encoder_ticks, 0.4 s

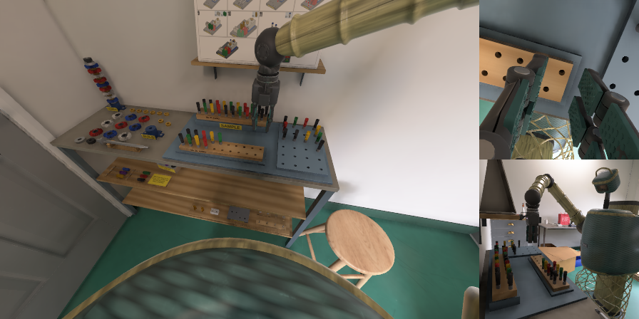R joints 138 16 55 107 -47 -65 64, 630 67 148, 1 1 -100, 5 -100 -1, 33. Torso joints 418. Base. Camera 127 20 486, 66 17 -73, 25 -97 0
3623,2228,2678,3261,1517,1304,2773,33,418,0,0,2048

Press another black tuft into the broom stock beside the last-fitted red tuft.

3632,2324,2627,3300,1477,1293,2717,33,418,0,0,2048
